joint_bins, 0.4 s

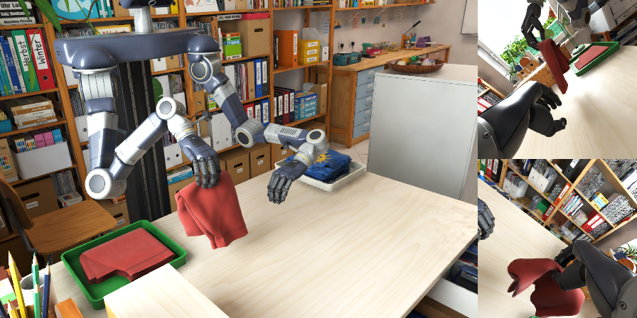R joints 26 31 -60 121 -3 -98 40, 497 -95 266, 16 0 -99, 99 -4 16, 3, tips 16 40 123, 22 58 126, 4 57 126, -13 52 122, -28 52 109. L joints 24 39 -22 56 73 -98 -93, 542 135 135, -3 -37 -93, 3 93 -38, 27, tips 15 -26 124, 21 -67 125, 4 -68 125, -13 -68 122, -27 -70 109. Torso joints 632. Base. Camera 1247 -658 717, -69 62 -38, 68 73 -5

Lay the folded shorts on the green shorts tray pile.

126 131 130 122 130 131 129 0 128 128 128 128 128 128 128 128 128 128 128 128 128 128 128 126 132 128 118 129 129 124 70 128 128 128 128 128 128 128 128 128 128 128 128 128 128 128 128 73 60 128
